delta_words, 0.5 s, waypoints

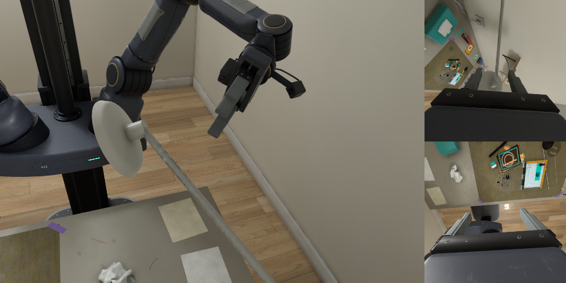R -470 341 445, 0 100 0, -94 0 -35, 110. L 34 292 443, -46 34 -82, 11 -90 -43, 58. Camera 786, 5 61 79, 100 -7 0

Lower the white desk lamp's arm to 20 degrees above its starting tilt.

R right 0 tipaway 0 L right 2 away 4 tipaway 0
